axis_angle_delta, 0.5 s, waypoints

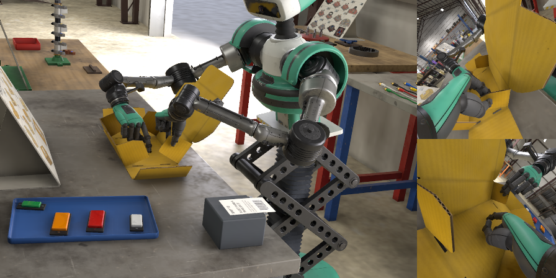R 549 -16 4, -3 10 -99, -36 93 10, 0, tips 33 78 95, 26 110 122, 5 40 64, -10 38 58, -22 37 55. L 478 139 73, 0 -18 -98, 1 98 -18, 0, tips 18 -43 121, 24 -54 125, 8 -55 126, -10 -43 55, -22 -42 51. Base. Camera 1019 1712 688, -36 -87 -34, -93 35 9

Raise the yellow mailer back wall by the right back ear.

right position: 0.1 -0.2 -1.7; rotation: -0.96 -0.29 0.02 3.7; thumb: 0.0 0.1 0.0; index: 0.3 -1.5 0.4; middle: 0.0 0.0 0.1; ring: 0.0 0.0 0.0; little: 0.0 0.0 0.0
left position: 2.7 0.2 -2.3; rotation: 0.43 -0.63 0.64 0.5; gripper: 0.0; thumb: 0.1 -2.8 -1.5; index: -0.4 1.9 -0.9; middle: -0.4 2.0 -1.4; ring: 0.0 0.0 0.0; little: 0.0 0.0 0.0
base: 0.0 0.0 0.0
